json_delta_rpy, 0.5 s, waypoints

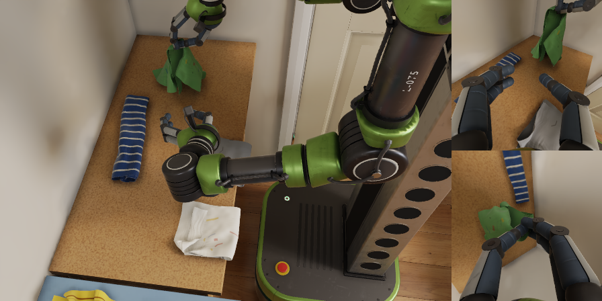R 481 -149 967, 62 13 -77, 78 -1 63, 0, tips 0 -5 146, 12 0 144, -12 6 148. L 446 35 900, 53 -76 -37, -83 -56 -4, 40, tips 0 29 146, 12 -28 146, -12 -28 147. Base. Camera 228 659 1697, 10 -56 -82, -99 -14 -3

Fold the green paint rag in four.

{"right": {"position": {"x": -5.8, "y": 10.4, "z": 14.7}, "rotation": {"roll": 0.2, "pitch": -2.1, "yaw": 0.4}, "thumb": {"thumb_x": 0.0, "thumb_y": 22.3, "thumb_z": -12.8}, "index": {"index_x": 0.0, "index_y": -11.1, "index_z": -5.8}, "middle": {"middle_x": 0.0, "middle_y": -21.2, "middle_z": -10.9}}, "left": {"position": {"x": -0.3, "y": -0.7, "z": -0.5}, "thumb": {"thumb_x": 0.0, "thumb_y": -0.3, "thumb_z": 0.0}, "index": {"index_x": 0.0, "index_y": 0.1, "index_z": 0.1}, "middle": {"middle_x": 0.0, "middle_y": -0.5, "middle_z": -0.2}}, "base": {"forward": -0.3, "left": -0.4, "turn_left": 0.0}}
